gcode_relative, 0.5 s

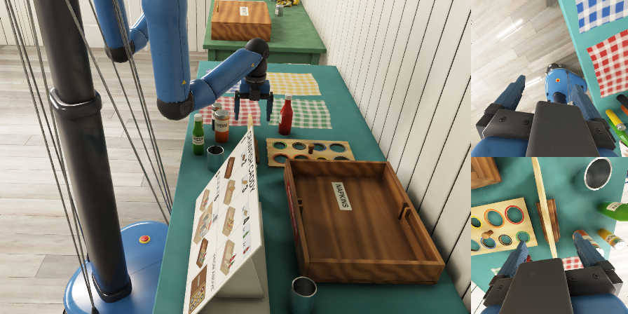R 393 -164 147, 0 0 -100, -82 58 0, 94. L 370 400 167, 0 0 -100, 30 -95 0, 94. Base. Camera -358 -1095 799, 49 66 -57, 82 -57 4

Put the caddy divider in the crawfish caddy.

T1 G91 G1 X1.6 Y1.5 Z-39.5 A0.3 B-0.2 C0.4 S40.2
